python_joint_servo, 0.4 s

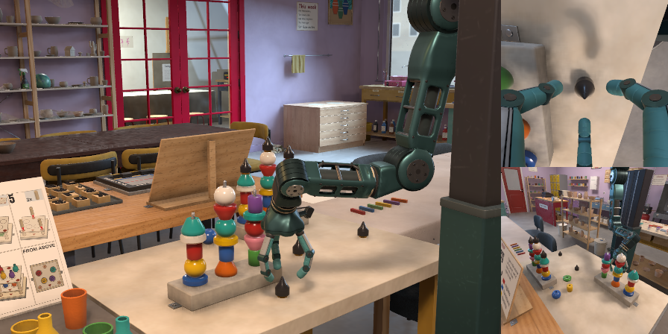R joints -76 4 92 -40 -94 -95, 226 298 63, 0 0 -100, -98 21 0, 65, tips 0 -41 152, 35 20 152, -35 20 153. Torso joints 783. Base. Camera -886 930 549, 88 -44 -19, -45 -89 -1
arm.servo_j([-1.332, 0.068, 1.611, -0.703, -1.638, -1.661])
arm.gripper.move(0.065)
arm.move_thumb(0.000, -0.041, 0.152)
arm.move_index(0.035, 0.020, 0.152)
arm.move_middle(-0.035, 0.020, 0.153)
torso.move(0.783)
base.move(0.000, 0.000, 0.000)

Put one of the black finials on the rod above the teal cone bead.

arm.servo_j([-1.334, 0.075, 1.518, -0.702, -1.573, -1.605])
arm.gripper.move(0.044)
arm.move_thumb(0.000, -0.029, 0.152)
arm.move_index(0.025, 0.014, 0.152)
arm.move_middle(-0.024, 0.014, 0.153)
base.move(0.000, 0.000, -0.001)
